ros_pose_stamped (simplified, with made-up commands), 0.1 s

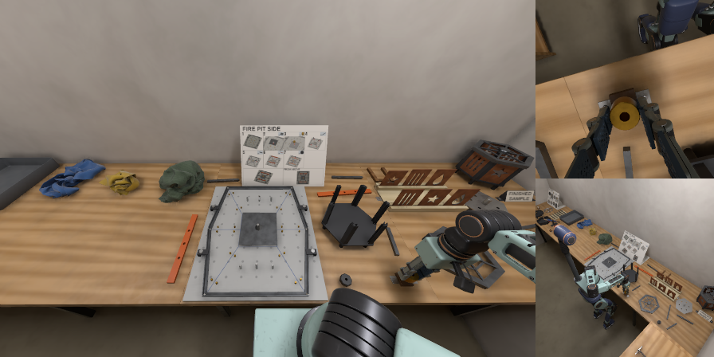R 206 -322 905, 0 -1 -100, 1 100 -1, 37. Base. Camera 3 135 1512, 73 0 -69, 0 -100 0
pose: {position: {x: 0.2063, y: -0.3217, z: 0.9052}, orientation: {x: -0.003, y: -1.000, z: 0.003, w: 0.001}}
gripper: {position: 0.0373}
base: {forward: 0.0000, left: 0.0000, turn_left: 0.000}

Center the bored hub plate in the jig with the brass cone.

pose: {position: {x: 0.2063, y: -0.3217, z: 0.9232}, orientation: {x: -0.003, y: -1.000, z: 0.003, w: 0.001}}
gripper: {position: 0.0277}
base: {forward: 0.0000, left: -0.0001, turn_left: 0.000}
